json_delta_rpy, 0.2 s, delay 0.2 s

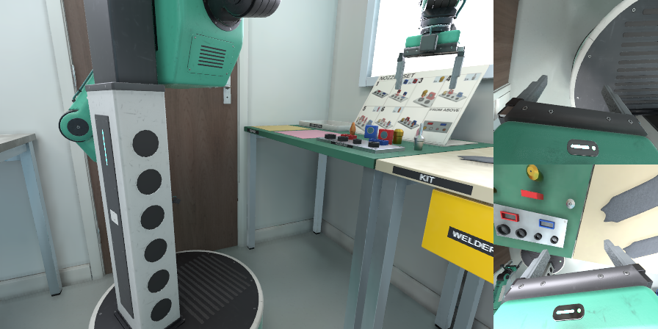R 428 -550 988, 0 2 -100, -6 -100 -2, 110. L 83 263 362, 9 0 -100, -21 -98 -2, 110. Base. Camera -402 -665 941, 72 65 -24, 67 -74 1

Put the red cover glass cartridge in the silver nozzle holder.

{"right": {"position": {"x": 8.8, "y": 3.3, "z": -13.1}, "rotation": {"roll": 1.1, "pitch": 0.4, "yaw": -3.8}}}
